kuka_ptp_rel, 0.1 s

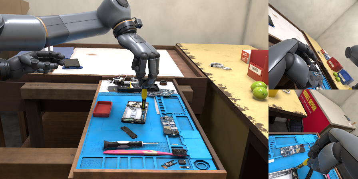R joints 77 12 -50 35 22 -102 99, 747 -167 127, 1 -8 -100, 33 -94 8, 4, tips 17 35 123, 24 55 125, 6 55 124, -14 43 56. L joints 122 13 -128 115 -143 99 61, 539 26 150, 89 -45 -6, -46 -89 -5, 42, tips 17 -17 124, 26 -76 124, 6 -75 124, -13 -41 66. Torso joints 496. Camera 451 -746 353, 39 85 -36, 91 -40 3

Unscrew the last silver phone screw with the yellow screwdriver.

R: PTP_REL {A1 0.02, A2 0.19, A3 0.16, A4 0.46, A5 -0.08, A6 -0.37, A7 -0.06}
R: GRIP(0.0)
L: PTP_REL {A1 0.02, A2 0.01, A3 0.01, A4 0.05, A5 0.01, A6 0.05, A7 0.03}
